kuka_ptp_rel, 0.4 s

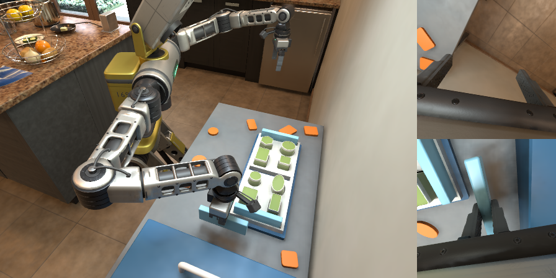R joints 86 101 -92 119 -92 84 38, 292 -448 92, 0 0 -100, -34 -94 0, 17. L joints 99 41 -82 71 92 -105 31, 534 275 232, 0 0 -100, 0 100 0, 110. Torso joints 355. Base. Camera 266 -842 767, -3 74 -68, 100 4 0

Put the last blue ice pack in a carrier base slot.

R: PTP_REL {A1 3.35, A2 -17.09, A3 5.09, A4 -1.84, A5 3.48, A6 7.70, A7 15.24}
R: GRIP(0.3)
L: PTP_REL {A1 -0.19, A2 0.04, A3 0.25, A4 0.13, A5 -0.17, A6 -0.06, A7 0.07}
